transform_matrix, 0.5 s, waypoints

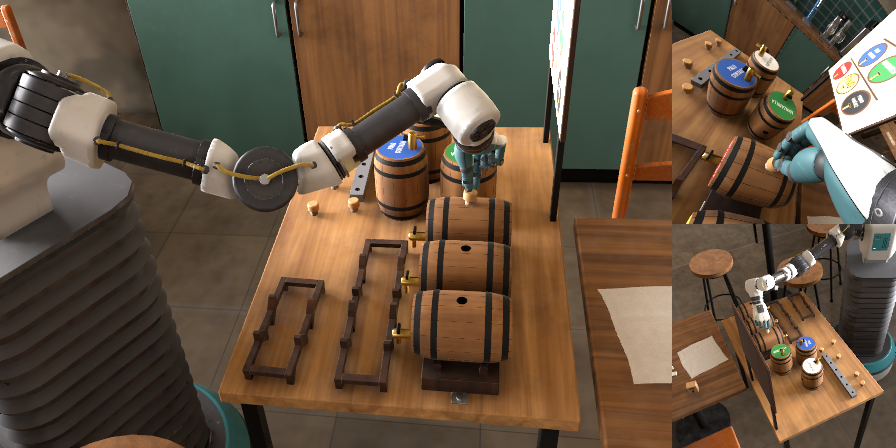R 515 -605 184, 0 1 -100, 94 34 0, 0, tips 16 43 124, 24 53 125, 6 51 126, -10 41 61, -21 40 55. Base. Camera -405 -1150 918, 58 55 -60, 63 -77 -10
matrix: -0.341 0.940 -0.002 0.515 0.940 0.341 0.007 -0.605 0.007 0.001 -1.000 0.184; gripper: 0.000; thumb: 0.016 0.043 0.124; index: 0.024 0.053 0.125; middle: 0.006 0.051 0.126; ring: -0.010 0.041 0.061; little: -0.021 0.040 0.055
base: 0.000 0.000 0.000

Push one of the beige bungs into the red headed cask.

matrix: -0.341 0.940 -0.003 0.514 0.940 0.341 0.014 -0.604 0.015 0.002 -1.000 0.168; thumb: 0.016 0.052 0.121; index: 0.023 0.049 0.124; middle: 0.006 0.046 0.124; ring: -0.010 0.040 0.061; little: -0.020 0.040 0.055
